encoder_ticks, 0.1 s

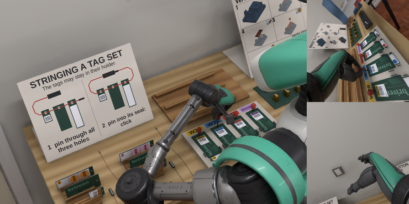R joints 95 83 -41 140 -128 75 -58, 457 -237 1324, 80 49 -34, 59 -75 31, 96, tips 15 -12 123, 21 106 124, 4 106 125, -13 107 122, -28 104 102. L joints 69 29 -70 121 65 -66 -19, 376 -83 925, 28 -4 -96, 13 99 -1, 2, tips 15 -35 124, 15 -61 125, 6 -45 63, -10 -42 56, -22 -42 51. Torso joints 237. Camera -266 766 1995, 54 -49 -69, -71 -70 -7
3129,2992,1577,3637,596,2898,1388,96,15,-12,123,21,106,124,4,106,125,-13,107,122,-28,104,102,2833,2383,1247,3419,2792,1298,1837,2,15,-35,124,15,-61,125,6,-45,63,-10,-42,56,-22,-42,51,237

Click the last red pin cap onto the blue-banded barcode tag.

3130,2992,1577,3637,596,2898,1388,96,15,-12,123,21,106,124,4,106,125,-13,107,122,-28,104,102,2831,2383,1246,3418,2792,1299,1836,0,16,-44,122,16,-53,123,6,-45,63,-11,-42,56,-21,-41,51,237
